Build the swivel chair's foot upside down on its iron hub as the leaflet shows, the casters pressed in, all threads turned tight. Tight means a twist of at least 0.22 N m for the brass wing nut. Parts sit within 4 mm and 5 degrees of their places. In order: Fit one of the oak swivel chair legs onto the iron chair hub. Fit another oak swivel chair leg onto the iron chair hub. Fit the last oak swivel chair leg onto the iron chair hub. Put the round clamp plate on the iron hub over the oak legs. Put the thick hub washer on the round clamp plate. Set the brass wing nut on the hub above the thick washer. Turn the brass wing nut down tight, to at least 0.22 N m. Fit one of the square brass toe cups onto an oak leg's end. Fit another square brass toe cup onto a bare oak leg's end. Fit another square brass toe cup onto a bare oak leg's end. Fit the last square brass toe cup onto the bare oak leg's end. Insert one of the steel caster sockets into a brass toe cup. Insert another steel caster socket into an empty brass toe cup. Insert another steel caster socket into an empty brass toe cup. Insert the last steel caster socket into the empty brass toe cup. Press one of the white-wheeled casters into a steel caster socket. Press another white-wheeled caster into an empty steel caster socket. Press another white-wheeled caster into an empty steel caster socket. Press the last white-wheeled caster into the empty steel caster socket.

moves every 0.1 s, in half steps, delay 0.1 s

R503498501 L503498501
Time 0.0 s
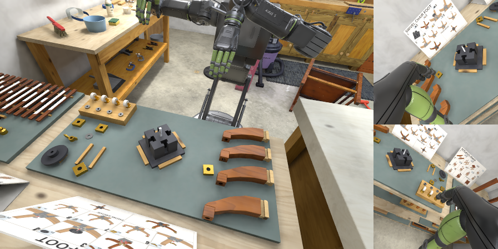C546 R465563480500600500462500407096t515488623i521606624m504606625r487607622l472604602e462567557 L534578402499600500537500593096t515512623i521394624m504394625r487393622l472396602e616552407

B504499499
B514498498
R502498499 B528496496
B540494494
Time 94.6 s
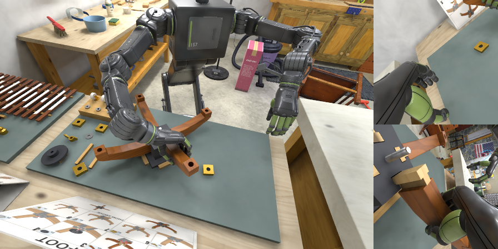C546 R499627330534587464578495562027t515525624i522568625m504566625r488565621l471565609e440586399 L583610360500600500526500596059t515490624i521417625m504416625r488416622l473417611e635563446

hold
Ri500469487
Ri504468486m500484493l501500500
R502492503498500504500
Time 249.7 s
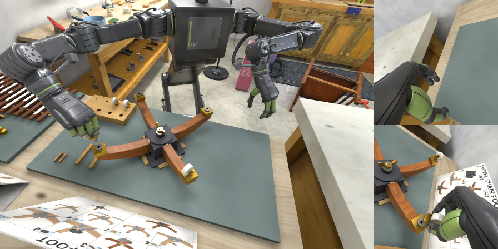C546 R434601333500600501587500451007t516532624i515562625m506545562r490542556l478542551e413567414 L577610379500600500449500586056t515488625i524418625m507417625r490460566l479461559e631558442

hold
hold
hold
hold
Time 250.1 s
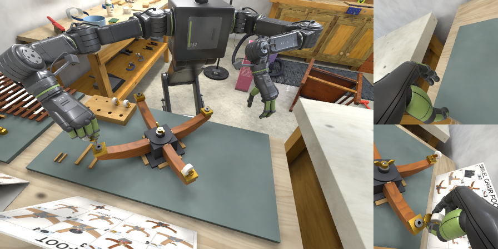C546 R434601333500600501587500451007t516532624i515562625m506545562r490542556l478542551e413567414 L577610379500600500449500586056t515488625i524418625m507417625r490460566l479461559e631558442

hold
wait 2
R502506506497502499500
R503516508497504499500
R502518506
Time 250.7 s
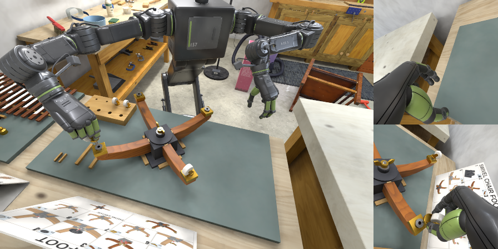C546 R434603333500600500586499449007t516532624i515562625m506545562r490542556l478542551e411567416 L577610379500600500449500586056t515488625i524418625m507417625r490460566l479461559e631558442

R502514503500502500500
R502510503
R502506503
R502508503
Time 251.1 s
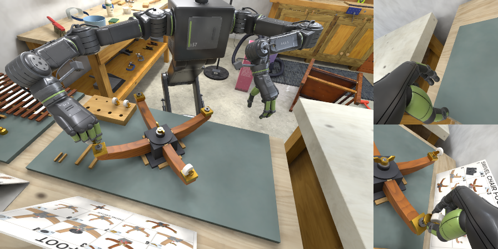C546 R434607333500600500586500449007t516532624i515562625m506545562r490542556l478542551e411569417 L577610379500600500449500586056t515488625i524418625m507417625r490460566l479461559e631558442

R501510502
hold
hold
R502496503
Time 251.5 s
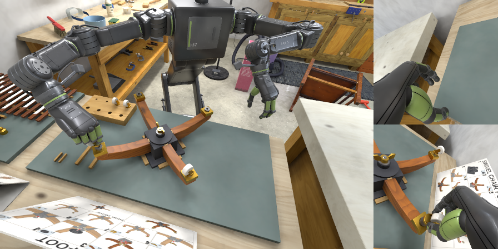C546 R434608333500600500586499449007t516532624i515562625m506545562r490542556l478542551e411569417 L577610379500600500449500586056t515488625i524418625m507417625r490460566l479461559e631558442

hold
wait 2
R502512503
R502528503
R501532502499500498500
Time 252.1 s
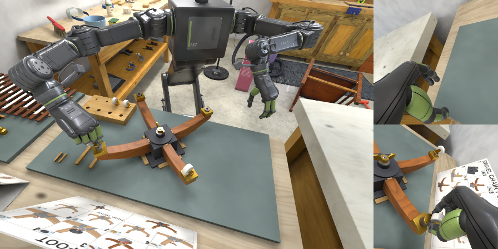C546 R434611333500600500586500449007t516532624i515562625m506545562r490542556l478542551e411570417 L577610379500600500449500586056t515488625i524418625m507417625r490460566l479461559e631558442

R501526502
R500530504
R500538504
R501534502
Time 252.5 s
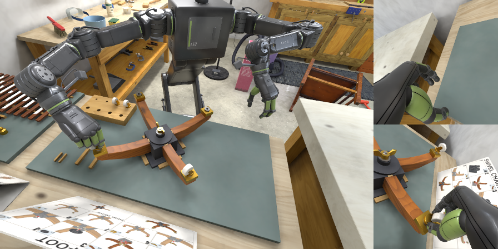C546 R434614333502600498586497448007t515531624i515561625m506545562r490542556l478542551e410572417 L577610380500600500449500586056t515488625i524418625m507417625r490460566l479461559e631558442

R502528503
R500518504
R500506504
R500494504
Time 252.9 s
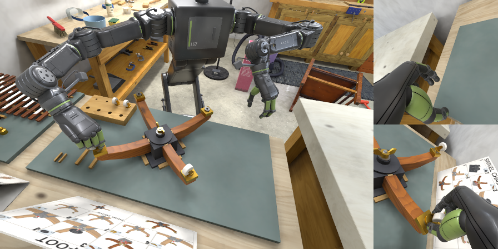C546 R434614333502600498586498448007t515531624i515561625m506545562r490542556l478542551e410572417 L577610379500600500449500586056t515488625i524418625m507417625r490460566l479461559e631558442

R502486503
R502486503
hold
hold
